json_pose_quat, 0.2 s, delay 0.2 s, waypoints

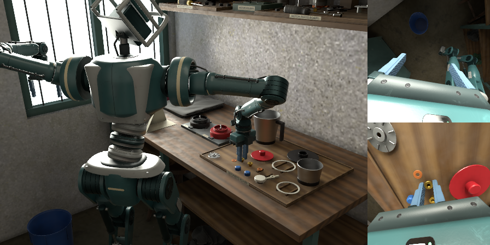R 226 -420 31, 0 0 -100, 76 -65 0, 21. L 195 476 285, -1 0 -100, 17 -99 0, 110. Base. Camera -1211 -536 779, 90 23 -38, 24 -97 -3
{"right": {"position": [0.226, -0.420, 0.031], "rotation": [0.002, -0.908, -0.418, 0.000], "gripper": 0.021}, "left": {"position": [0.195, 0.476, 0.285], "rotation": [0.002, -0.996, -0.086, 0.003], "gripper": 0.110}, "base": [0.000, 0.000, 0.000]}

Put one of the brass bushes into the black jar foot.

{"right": {"position": [0.236, -0.417, 0.051], "gripper": 0.000}, "left": {"position": [0.195, 0.476, 0.284], "rotation": [0.001, -0.997, -0.082, 0.002]}, "base": [0.000, 0.000, 0.001]}
